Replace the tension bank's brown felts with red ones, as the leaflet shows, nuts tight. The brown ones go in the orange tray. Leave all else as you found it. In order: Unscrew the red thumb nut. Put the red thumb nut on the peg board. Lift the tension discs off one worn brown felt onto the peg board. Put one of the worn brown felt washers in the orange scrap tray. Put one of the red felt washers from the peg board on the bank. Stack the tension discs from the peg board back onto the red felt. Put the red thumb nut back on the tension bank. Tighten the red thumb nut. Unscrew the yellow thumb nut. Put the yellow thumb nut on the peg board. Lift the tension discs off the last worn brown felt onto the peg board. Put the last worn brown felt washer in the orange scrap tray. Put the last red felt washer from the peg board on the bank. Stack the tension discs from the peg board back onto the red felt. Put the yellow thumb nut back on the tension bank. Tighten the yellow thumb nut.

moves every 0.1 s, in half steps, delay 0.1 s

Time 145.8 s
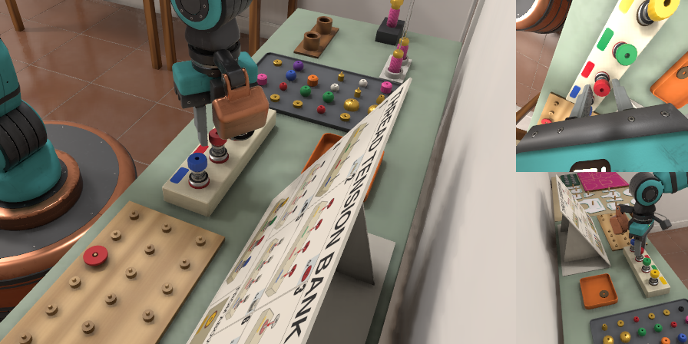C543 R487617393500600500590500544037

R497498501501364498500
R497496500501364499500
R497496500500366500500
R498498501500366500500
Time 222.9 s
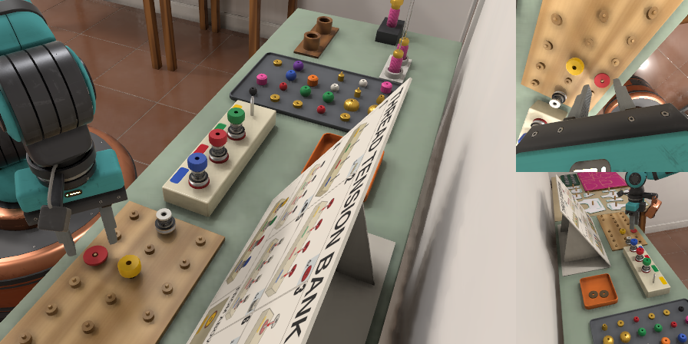C543 R448626347500600500408500462041

R499528502
R499518502
hold
hold
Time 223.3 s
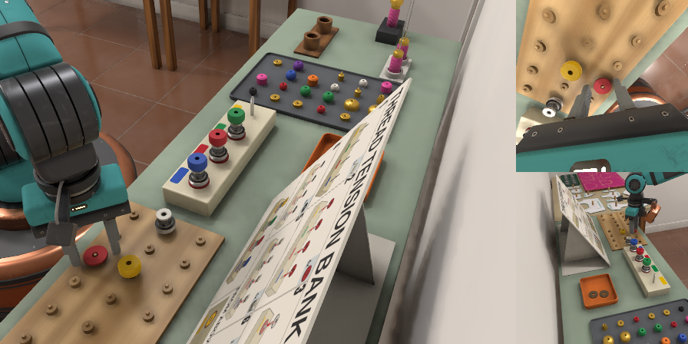C543 R449631347500600500408500462041

hold
R499498502500500500485
hold
hold
hold
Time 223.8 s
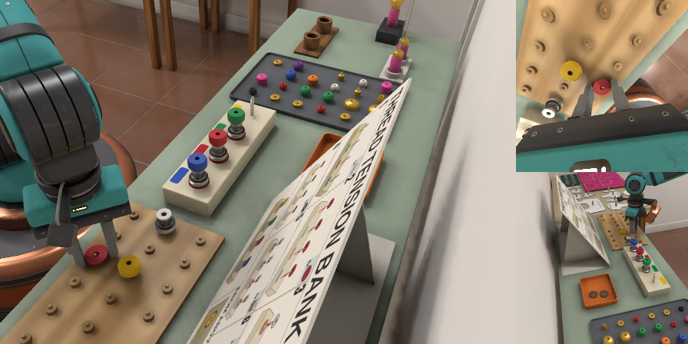C543 R449631347500600500408500462031

hold
R499496502498500499494
hold
hold
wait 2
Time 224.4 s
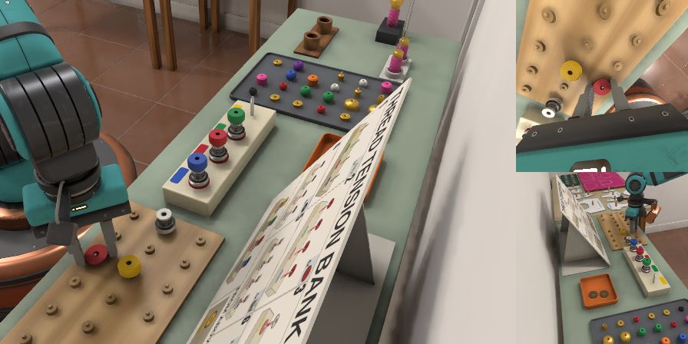C543 R449631347500600500408500462031

R499488502
R500474504
R505458513501498498500
R515446526500494500500
R532444548500488500500
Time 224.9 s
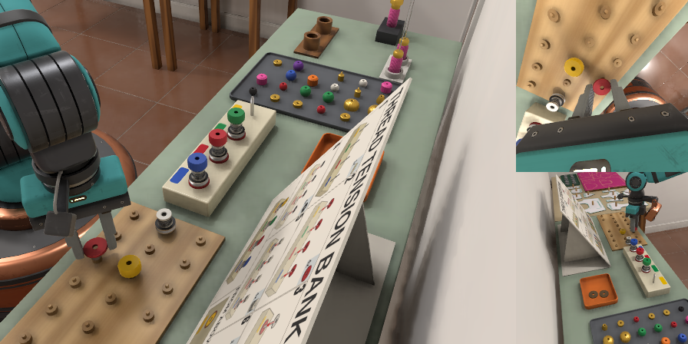C543 R449627348500600500408500461031

R548446571500484500500
R562448592500478500500
R570448603501476498500
R573450608501474498500
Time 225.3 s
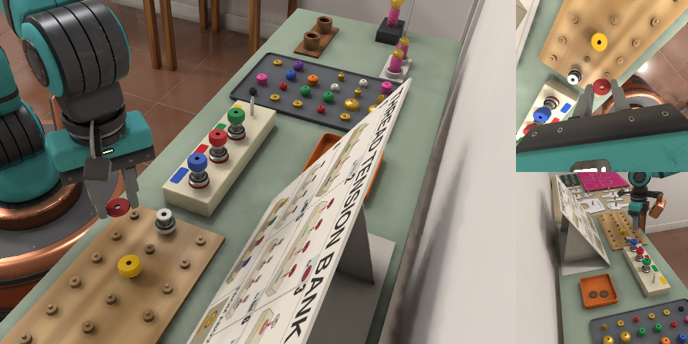C543 R457618360500600499412499452031

R576454610503474499500
R575464610503474499500
R578476613503474499500
R578488614501474498500
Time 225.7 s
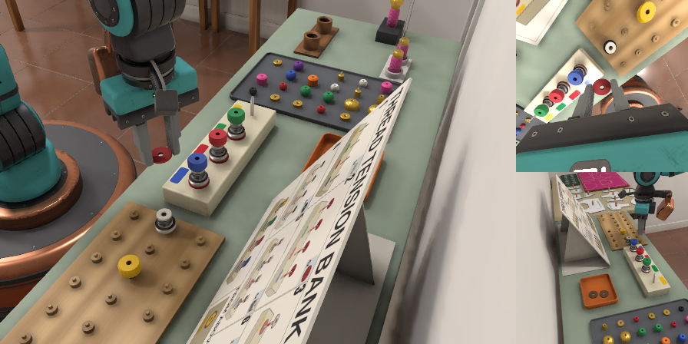C543 R472611380500600500421500438031

R579494616501472498500
R579498617501472498500
R578498616501472499500
R579498616501472499500
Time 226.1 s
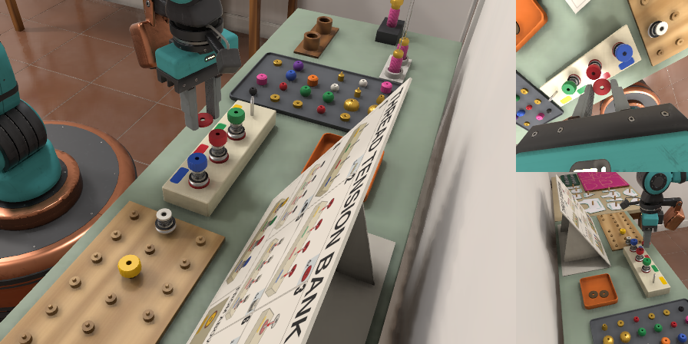C543 R485610400500600500432500426031

R577498614501474499500
R569502604502476499500
R558508587502480499500
R540518562502484499500
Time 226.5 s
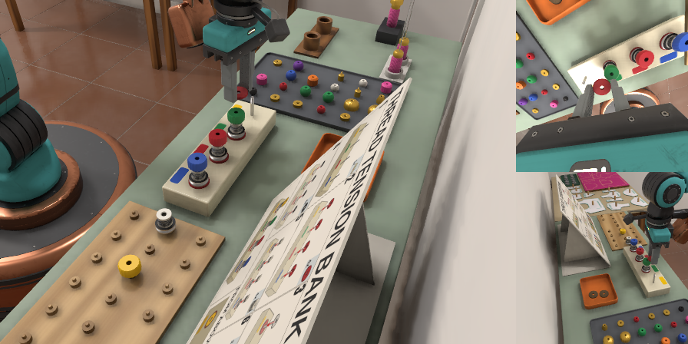C543 R496610416500600500442500418031

R524526539
R512524518
R504516507500498500500
R499506503
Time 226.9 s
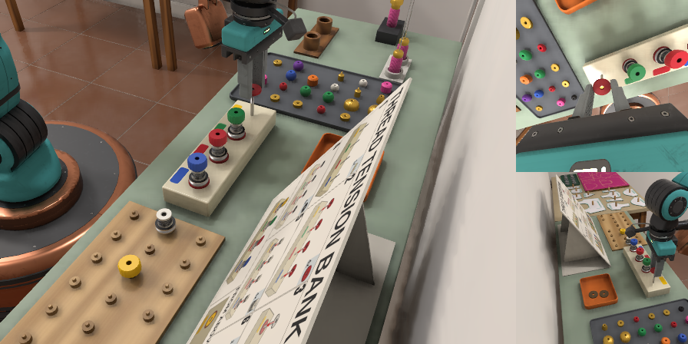C543 R501614422500600500447500415031

hold
hold
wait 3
R496496498
hold
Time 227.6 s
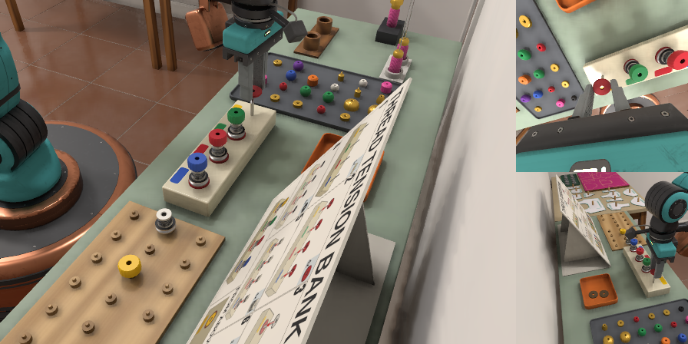C543 R501615423500600500447500415031

hold
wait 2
R497500499
R499502498
R499506498
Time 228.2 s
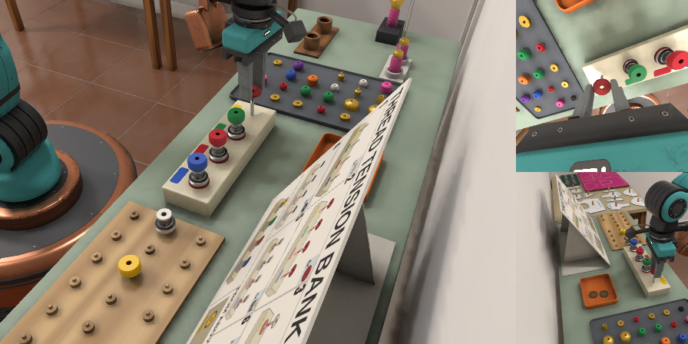C543 R501615422500600500447500415031

R499508498
R498510501
R498510501
R498512501
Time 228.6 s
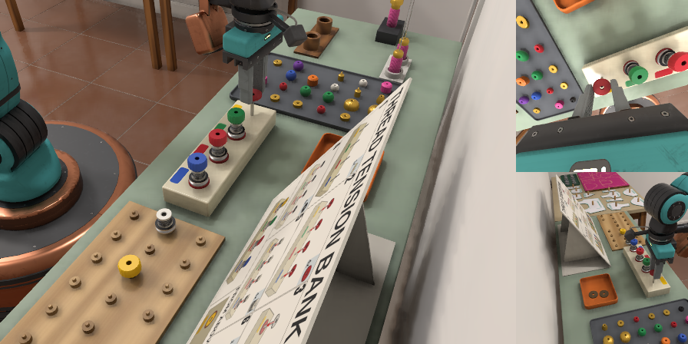C543 R501617422500600500447500415031

R497512499
R497512499
R497512499
R497512499
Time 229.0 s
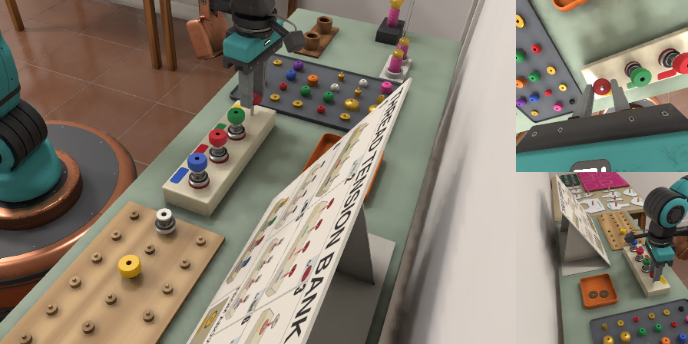C543 R501619422500600500447500415031

R497512499
R497510499
R500512500
R500512500
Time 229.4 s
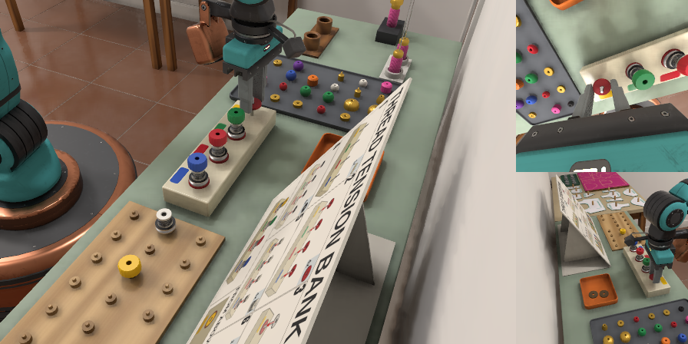C543 R501621422500600500447500415031

R500512500
R497512499
R497512499
R497514499
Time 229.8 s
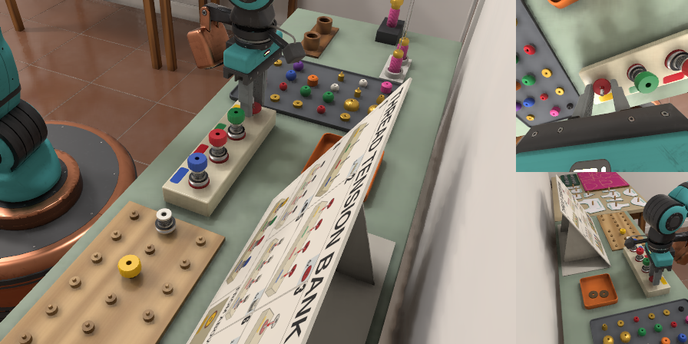C543 R501624422500600500447500415031

R497512499
R499510498
hold
hold
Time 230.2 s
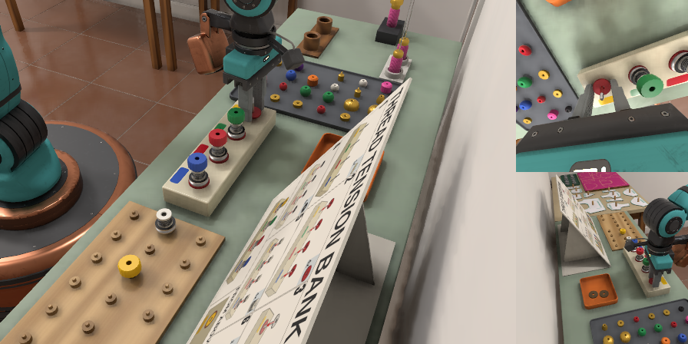C543 R501626422500600500447500415031

hold
R497498499
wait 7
R497498499500500500515
R497498499500500500508
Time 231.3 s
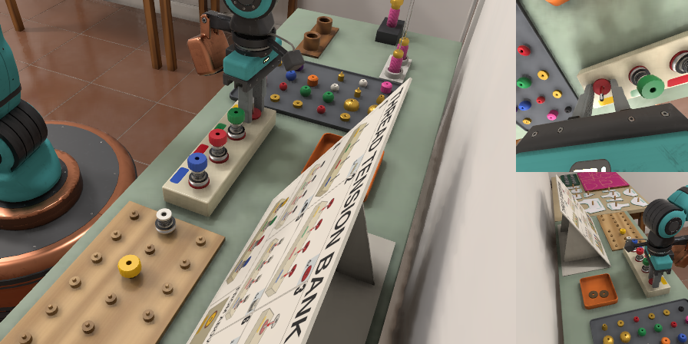C543 R501626422500600500447500415031

hold
R498496501
hold
R498488501
R498474501
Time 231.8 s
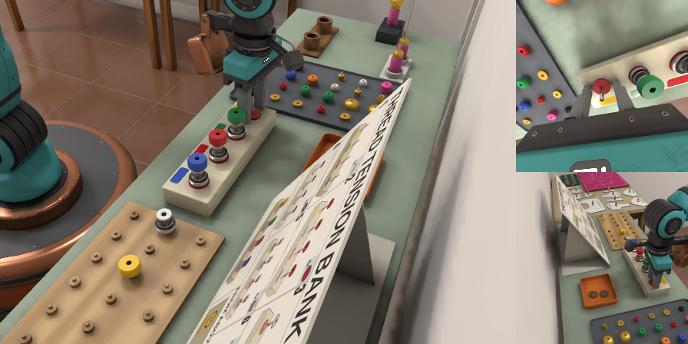C543 R501626422500600500447500415039

R499448498
R499420498
R493412493500502500500
R488420484500504500500
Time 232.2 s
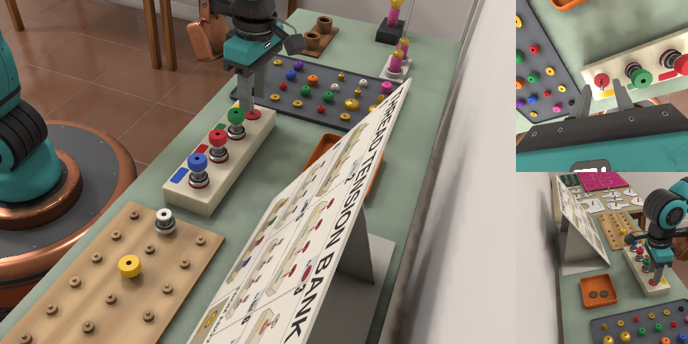C543 R501616422500600500447500415039

R479446462500508500500
R466468434500514500500
R452484407500520500500
R442492392500524500500
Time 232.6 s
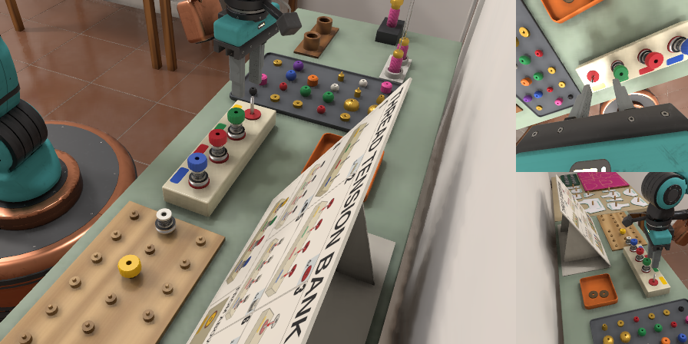C543 R496609412500600500441500419039

R439496384500524500500
R437498382499524498500
R437498381499526498500
R436498380497526500500
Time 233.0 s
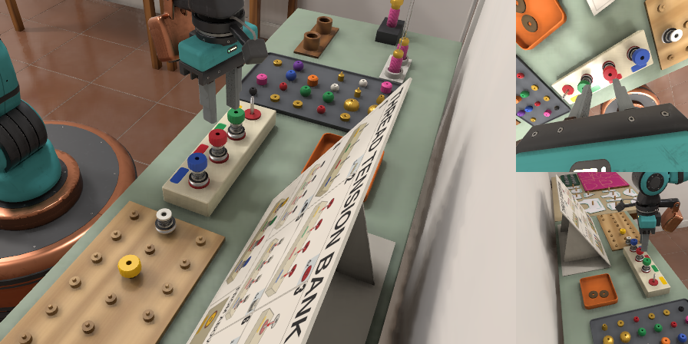C543 R486608393501600501430501428039

R439498381499526501500
R439500384499524501500
R446510396499522501500
R451522408499520502500
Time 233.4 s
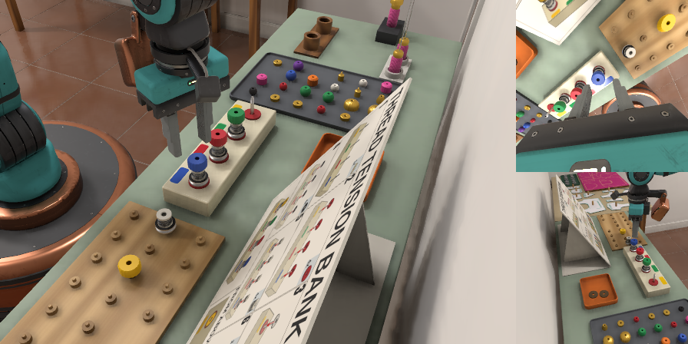C543 R477609376500600501422501438039

R459540425497516500500
R468556439497514500500
R477560460
R485554476500506500500
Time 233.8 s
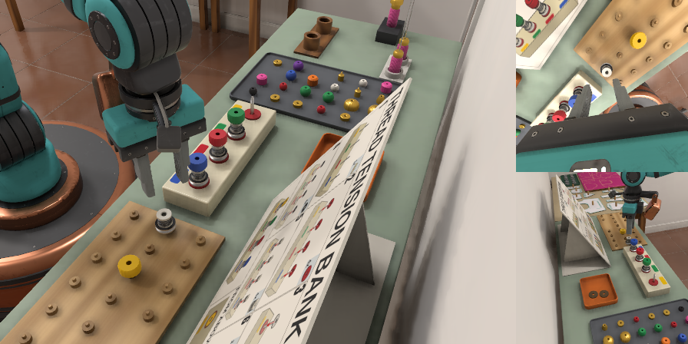C543 R470617362500600500416500446039

R493536488
R495522497
hold
hold
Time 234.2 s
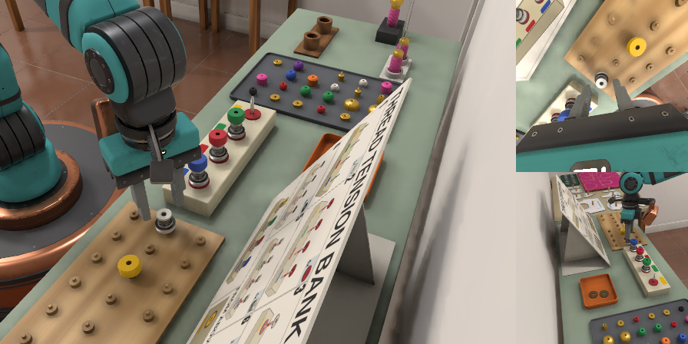C543 R470622360500600501415501447039

hold
R499498502
hold
hold
R501498503
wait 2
R499498502
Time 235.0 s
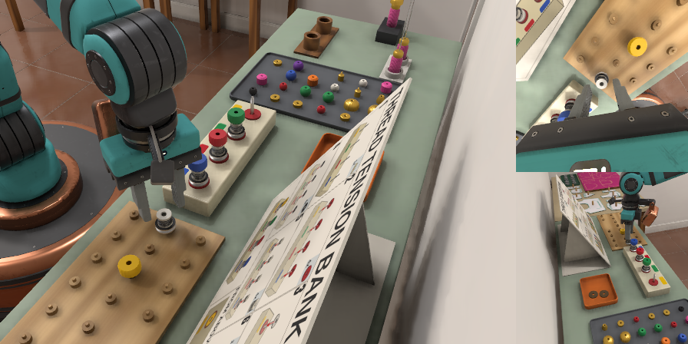C543 R470623361500600500415500447039

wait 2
R499514502
R499530502
R499542502
R499542502
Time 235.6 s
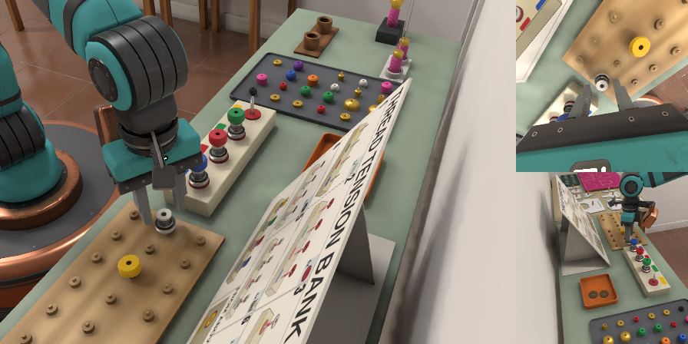C543 R470626361500600500415500447039

R499532502
R499518502
R499508502
hold
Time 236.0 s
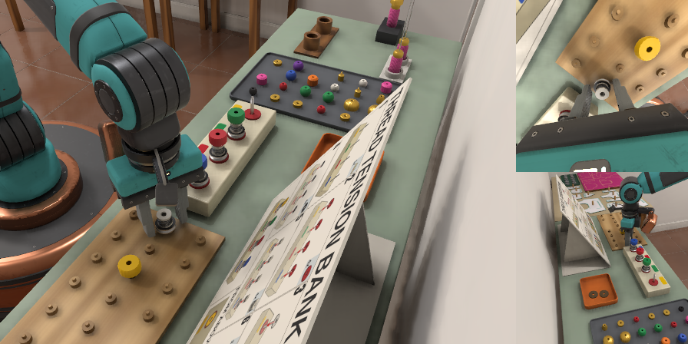C543 R470631361500600500415500447039

hold
hold
R497496501500500500483
hold
hold
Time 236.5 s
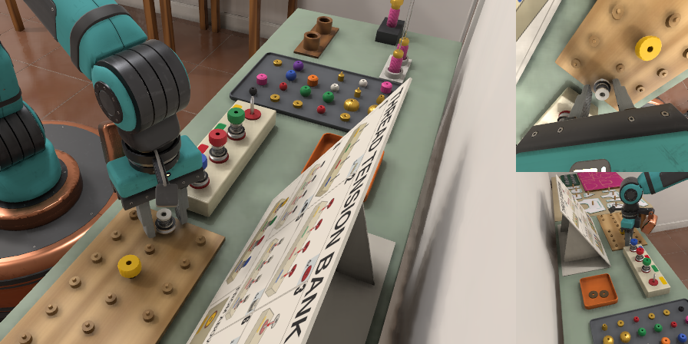C543 R470632361500600500415500447028

R500498500
hold
R500498500500500500492
R499498502
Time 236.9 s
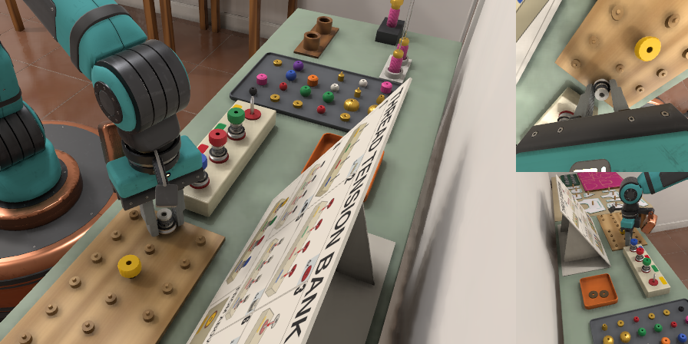C543 R470632361500600501415500447028

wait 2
R499486502
R500470504
R503442511500498500500
R508420521500496500500
R516404534500492500500
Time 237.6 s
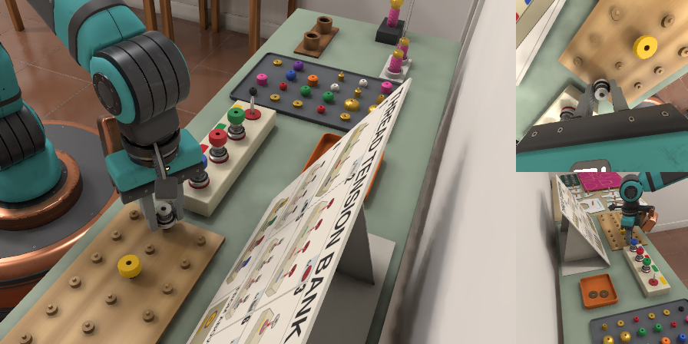C543 R470628361500600501415500447028

R523402546500490500500
R529418557500488500500
R532440567500486500500
R540466582500482500500
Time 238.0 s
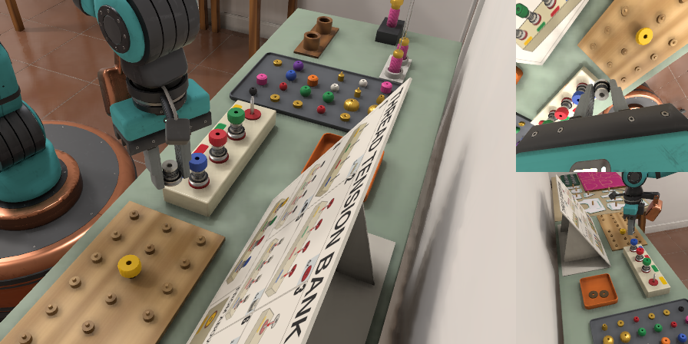C543 R474611369500600500419500442028

R547482599500480500500
R554492613500476500500
R559496624501474498500
R562498627501472499500
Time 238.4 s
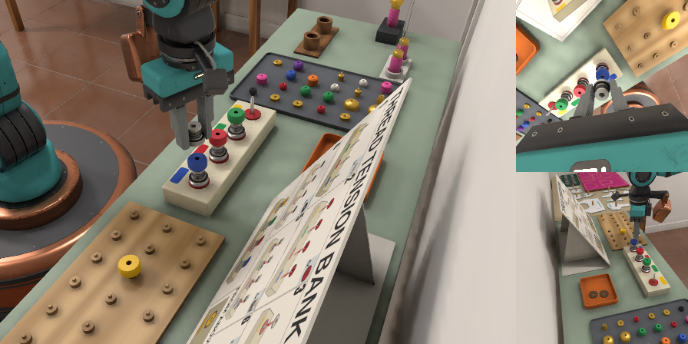C543 R481608383499600500425499434028

R562498629501472499500
R564498630501472499500
R562500627501474499500
R554508611502478499500
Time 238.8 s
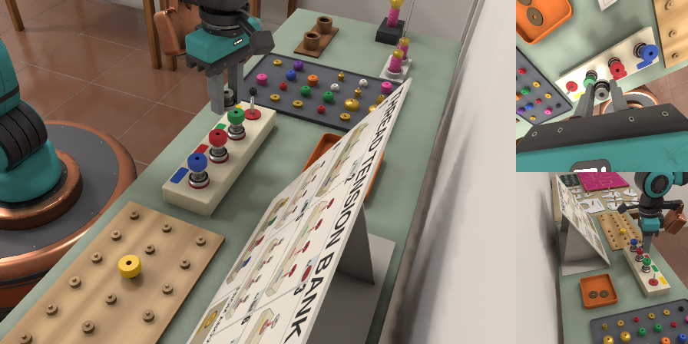C543 R492608405500600499437499423028

R542518589502482499500
R527530556502488499500
R514538532502492499500
R505532511
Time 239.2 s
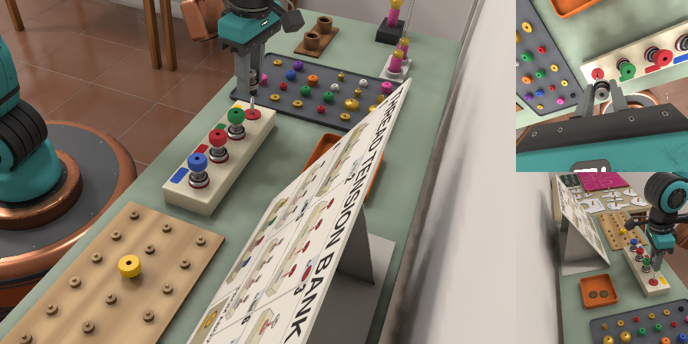C543 R500612422500600500446500416028

R499520503
R498508501
hold
hold
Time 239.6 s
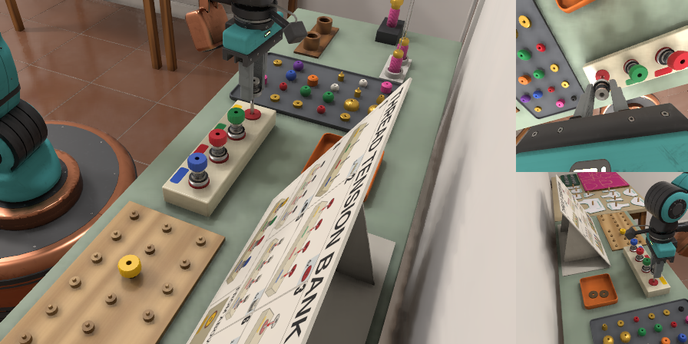C543 R501616422500600500447500415028

R497496499
hold
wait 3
R496496498
hold
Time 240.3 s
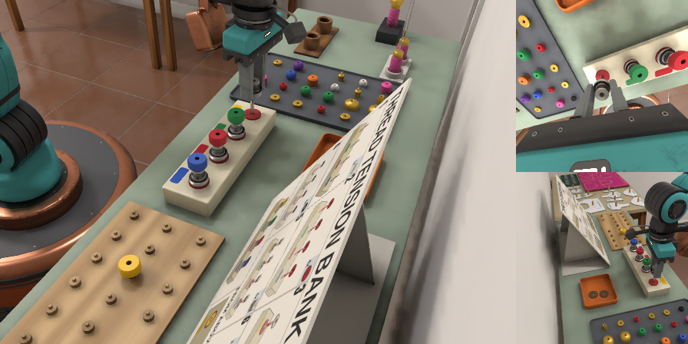C543 R501616422500600500447500415028

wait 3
R497498502
R496502500
R496506500
R497508499
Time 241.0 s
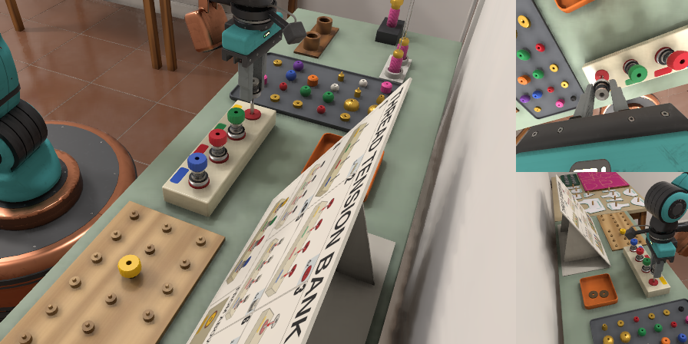C543 R501616422500600500447500415028

R498510501
R498512501
R496512500
R496512500
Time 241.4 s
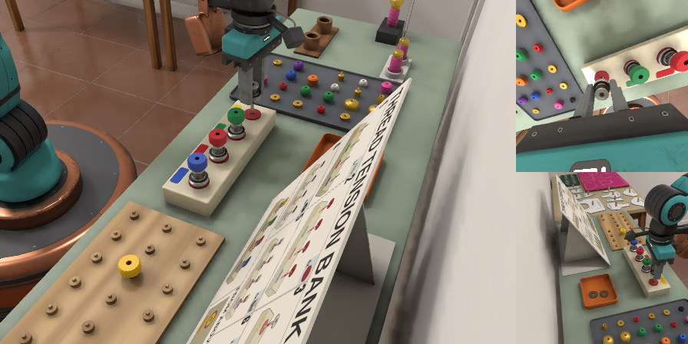C543 R501618422500600500447500415028

R496512500
R498512501
R497512499
R497512499
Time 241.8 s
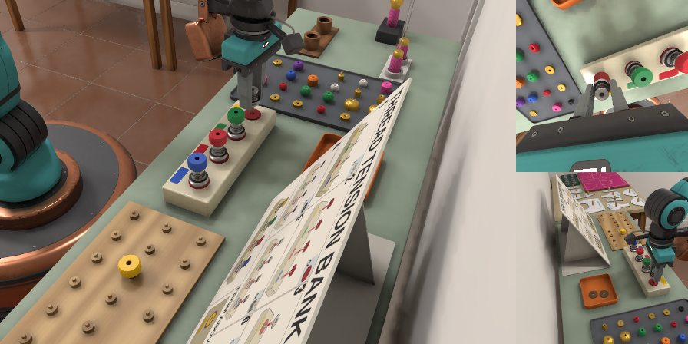C543 R500620422500600500447500415028

R497512499
R498512501
R498512501
R497512499
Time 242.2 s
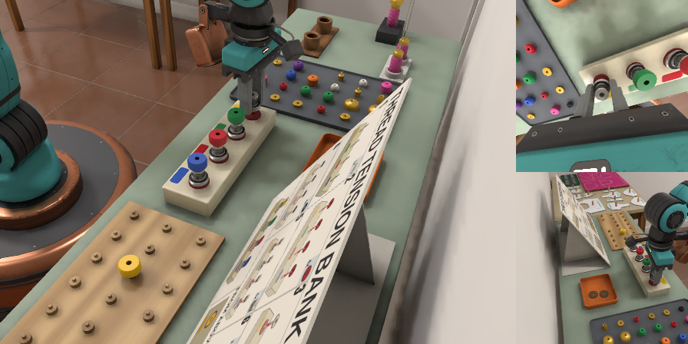C543 R501623422500600500447500415028

R497512499
R497512499
R498508501
R498504501
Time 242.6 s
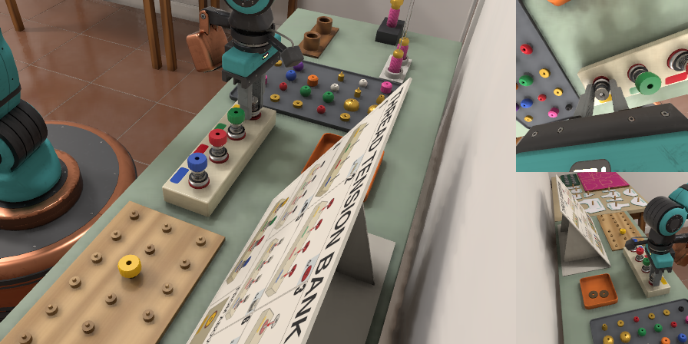C543 R501625422500600500447500415028

hold
hold
R497498499
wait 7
R497498499500500500514
R497498499500500500511
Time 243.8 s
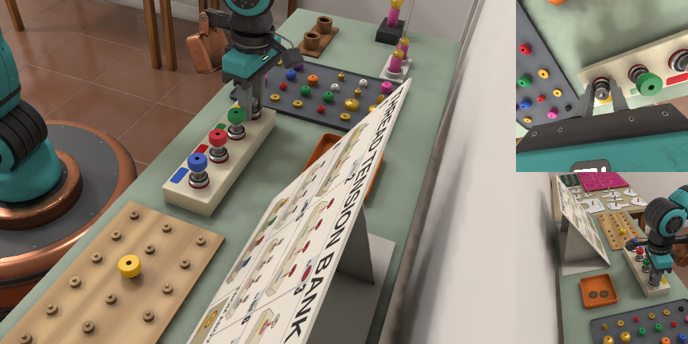C543 R501626422500600500447500415028

hold
R498496501
R498494501
R498482501
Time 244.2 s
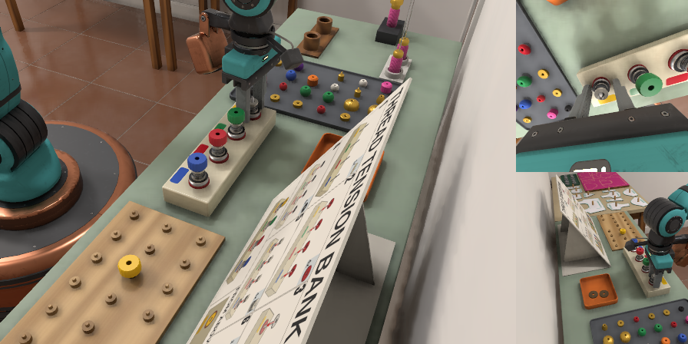C543 R500626422500600500447500415039

R497464499
R497434499
R495416496
R491418485500504500500
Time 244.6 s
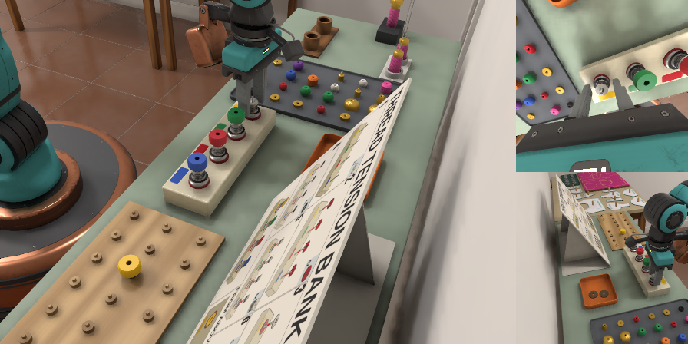C543 R500621422500600500447500415039

R480438468500508500500
R466464438500514500500
R456482412500518500500
R445492393500522500500
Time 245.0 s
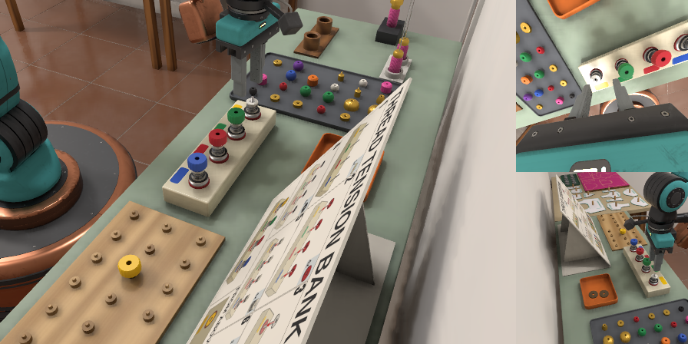C543 R498610418500600500444500417039

R441496382500524500500
R439496380500524500500
R437496379498524501500
R438498378497524500500
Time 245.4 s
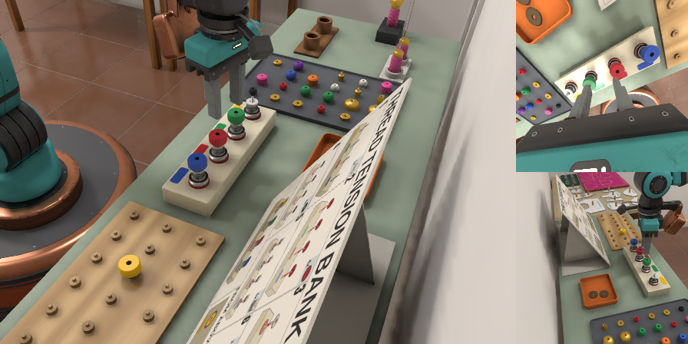C543 R489609399500600501434501425039

R437498378497526500500
R438500377497526500500
R438504378499526501500
R440514379499524502500
